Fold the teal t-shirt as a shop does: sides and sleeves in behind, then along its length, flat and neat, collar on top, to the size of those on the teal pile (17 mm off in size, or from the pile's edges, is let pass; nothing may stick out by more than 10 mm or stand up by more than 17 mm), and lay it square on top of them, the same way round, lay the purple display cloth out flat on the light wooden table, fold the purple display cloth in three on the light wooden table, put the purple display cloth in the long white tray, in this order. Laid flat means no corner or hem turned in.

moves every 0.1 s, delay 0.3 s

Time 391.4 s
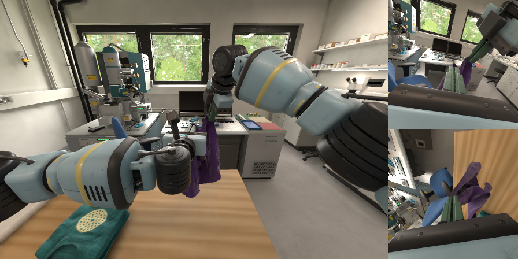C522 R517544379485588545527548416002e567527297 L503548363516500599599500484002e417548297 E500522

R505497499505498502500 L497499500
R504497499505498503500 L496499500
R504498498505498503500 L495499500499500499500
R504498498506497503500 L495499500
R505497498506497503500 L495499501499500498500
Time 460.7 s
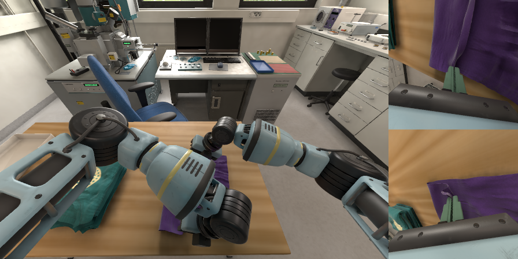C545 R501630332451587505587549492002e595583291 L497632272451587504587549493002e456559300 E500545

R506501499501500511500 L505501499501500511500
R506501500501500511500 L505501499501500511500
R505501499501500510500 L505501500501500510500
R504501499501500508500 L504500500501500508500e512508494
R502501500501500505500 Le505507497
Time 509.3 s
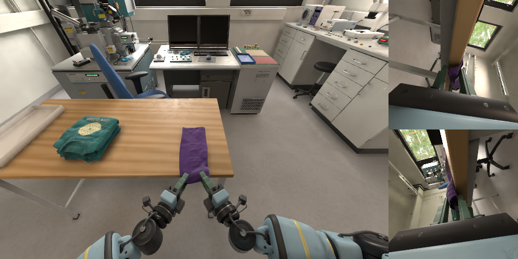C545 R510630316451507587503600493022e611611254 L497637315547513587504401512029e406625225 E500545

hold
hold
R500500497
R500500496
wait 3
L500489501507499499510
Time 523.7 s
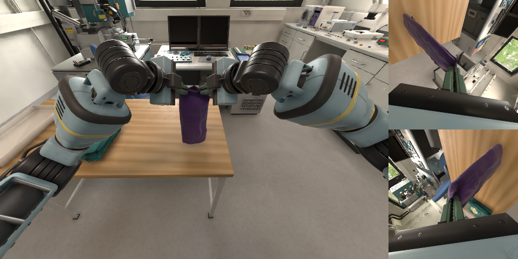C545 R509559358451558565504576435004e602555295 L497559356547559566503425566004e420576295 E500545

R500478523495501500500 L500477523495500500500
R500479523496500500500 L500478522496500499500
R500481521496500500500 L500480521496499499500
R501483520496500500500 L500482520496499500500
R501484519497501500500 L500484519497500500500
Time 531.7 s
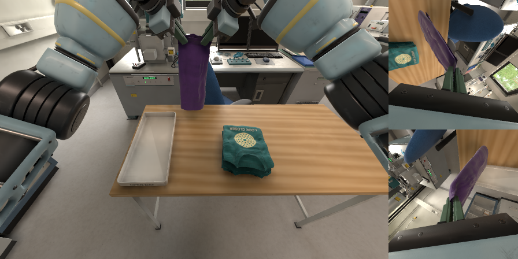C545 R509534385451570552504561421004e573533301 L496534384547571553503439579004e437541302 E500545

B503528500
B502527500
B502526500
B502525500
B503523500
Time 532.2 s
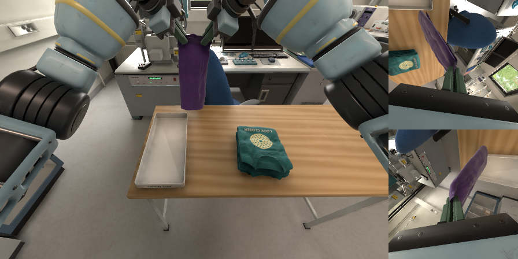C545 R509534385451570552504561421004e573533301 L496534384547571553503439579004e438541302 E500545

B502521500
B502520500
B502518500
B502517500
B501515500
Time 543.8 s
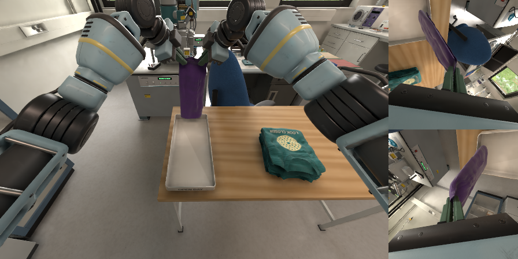C545 R507555391451570552504561421004e574546303 L494555390547571553503439579004e436556302 E500545

R500520485 L500520485
R500519482 L500519483500500500500
R500519481 L500518481
R500519481 L500519481
R500519481500500499500 L500519481500500500500
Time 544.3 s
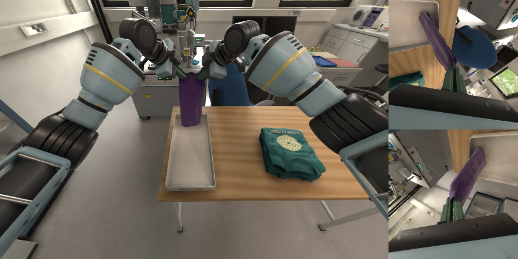C545 R507567385451570552504561421004e583554301 L494566383547570553502439579004e430568299 E500545

R500518480 L500519480501500500500
R499519480500500500500 L500519480
R500519480 L500519481
R500519480 L501519481
R500519481500500500500 L500519481
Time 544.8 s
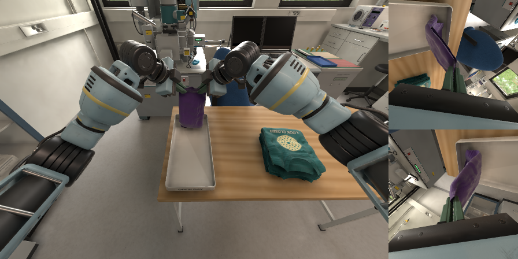C545 R507577375452570552504562421004e591562298 L494576373547570554502438578004e424580294 E500545

R499518481 L500518480500500500500
R500518481 L500518481
R500518481 L500518482
R500517481e511508493 L501518482
R500517482501499500500 L500517482
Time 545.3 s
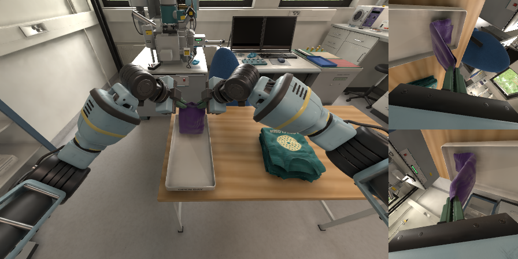C545 R507587364452570553504562422004e597569295 L494586362547570554502438578004e419589288 E500545

R500516483 L500516482501500500500
R500517483 L500516483
R500516484 L500516484
R500515484 L501515485
R500514485 L501514485
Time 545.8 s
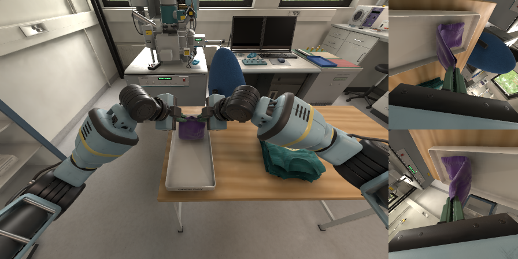C545 R507596354451569553505563422004e602574291 L494595352547569555502437578004e415597282 E500545

R500514485 L500514485
R500513486 L499513486500500501500
R500512487 L500512488
R500511488 L500512488
R500511489500500500500 L500511489
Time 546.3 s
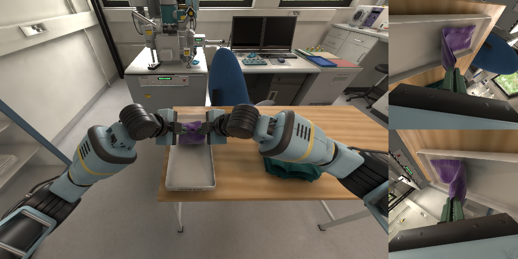C545 R507604346451569553505563422004e605580288 L495603344547569555502437578004e412602276 E500545

R500510490 L500510489
R500509490 L500509491501500500500
R500508491 L500508492
R500505495 L501505495
hold
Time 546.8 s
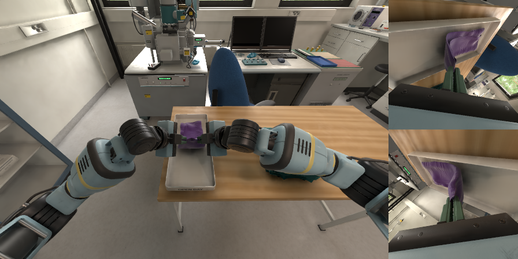C545 R507609340451569553504563423004e607583285 L495608338547569555502437578004e410606271 E500545

R500500500500500500500 L500500500
hold
R500501499 L500500499
R500503496 L500503496
R500506492501500500500 L500507493
R500509489 L500509490
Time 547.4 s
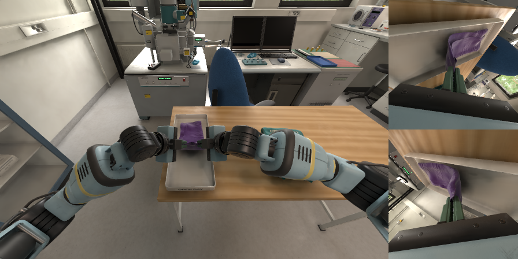C545 R507611338451569554504563423004e607584284 L495610336547569555502436577004e410607270 E500545

R500510488 L500510487501500500500
R499511486501500500500 L500511486
R500512485 L500512485501500500500
R500513484501500500500 L500513485501500500500
R500512485e503506493 L500513484
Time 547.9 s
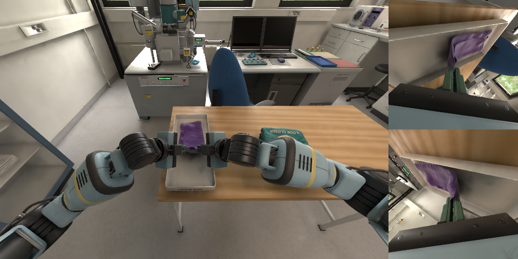C545 R507615333451568554504564423004e608588281 L495614331547568556502436577004e408610266 E500545

R500513484501500500500 L500513484501500500500
R500512485501500500500 L500512485
R500512485501500500500 L500512486502500500500
R500510487501500500500 L500510487
R499509489501500500500 L500510488501500500500
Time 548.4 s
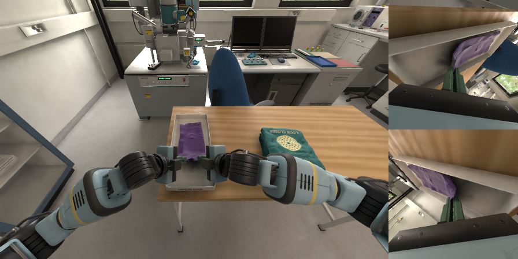C545 R507622325451567556504566425004e610593277 L495621323547567557502434575004e405614258 E500545

R499508490501500500500 L500509490501500500500
R500507491501500500500 L500507492
R501506493501500500500 L500505493501500500500
R500504496 L501503496
hold
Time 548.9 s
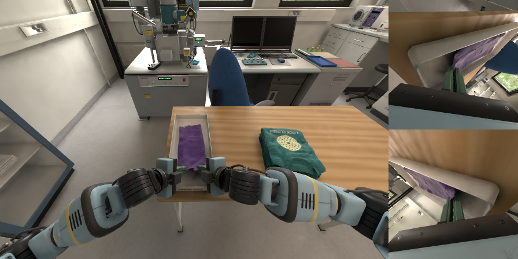C545 R507627319451566558504568426004e610597273 L495626317547566559502432574004e404616252 E500545

hold
hold
R500499502500500500511 L500499501500500500511
R500498502 L500498502
R500498502
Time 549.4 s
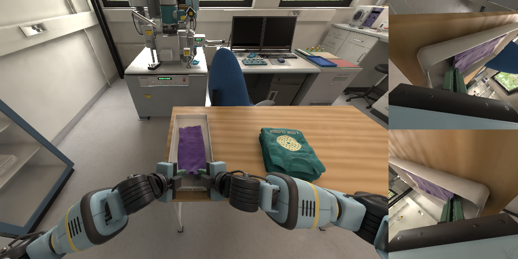C545 R507628317451565558504568427004e610598272 L495628316547565559502432573004e403617251 E500545

R500499500
R500498498 L500498498
R500496496 L500496496
R500495494 L500495494
R500494492500500500503 L500494492500500500503
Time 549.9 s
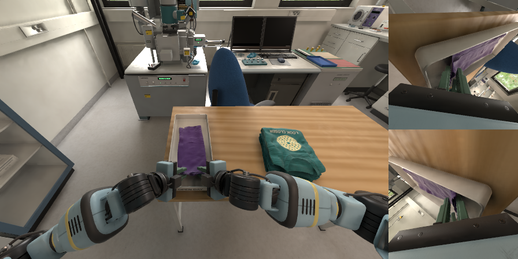C545 R507627318451565558504568427015e610597273 L495627316547565559502432573015e404616251 E500545

R500492490 L500493490
R500491490500500500504 L500491489
R500489490 L500489490
R500488492 L500487492500500500504
R500487494 L500487494
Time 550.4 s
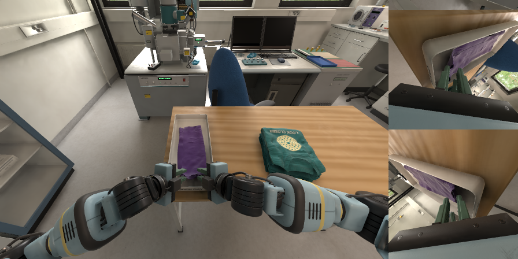C545 R507624313451565558504568427020e611597272 L495623311547565560502432573018e403617251 E500545

R500488496 L500489496
R500493498 L501493498
R500498499500500500503
hold
hold
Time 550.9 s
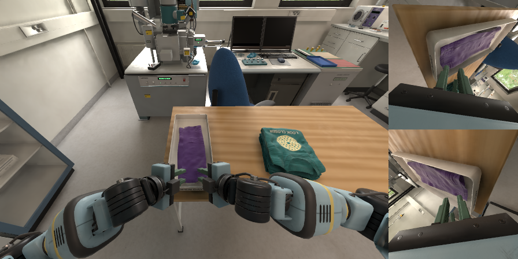C545 R508618310451565558504568427020e611596274 L495617308547565559502432573022e404616252 E500545

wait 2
R502495501498500500500 L498495501498500500503
R504490502496500500507 L495490501496500500508
R506486502494500500500e505484509 L493486502494500500500
R509484502493500500514 L491484502493500500507
R512481504492500500500 L489481502492500500500
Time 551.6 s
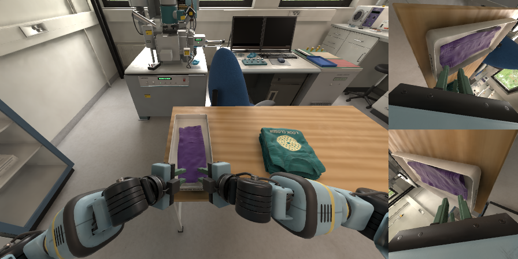C545 R508616310451566557504567426023e611594275 L495616309547566558502433574029e404615254 E500545

R515480504491500500509 L486480503491500500509
R518478504490500500500 L482478504490500500500
R521477504490500500509 L478476504489500500509
R525477505489500499500 L475476504489500500500
R528477505489500499510 L472476504489500500510
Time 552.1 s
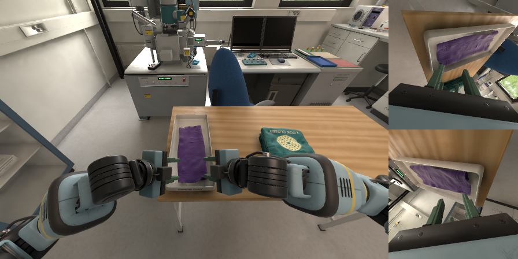C545 R514607312451574547504555417046e617584278 L488606310547574548502445583046e402609263 E500545

R530476505489500500500 L470476504490500500500
R530477505490500500509 L470477505490500500509e480475507
R530479505491500500500 L471480505491500500500e476472504
R528481504491500500506 L471481505491500500506e474470501
R526484504492500500500 L474483504492500499500e478475499
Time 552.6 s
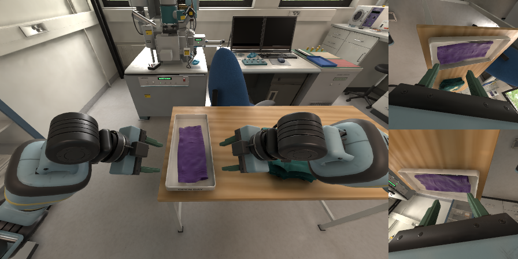C545 R529594315452582531505538408071e626571274 L474593312547582533502462592071e394597268 E500545

R522487503494500500500 L478486503494500499500e482479497
R513493502 L487493501e490487498
R504497501499500500500 Le496494499
hold
hold
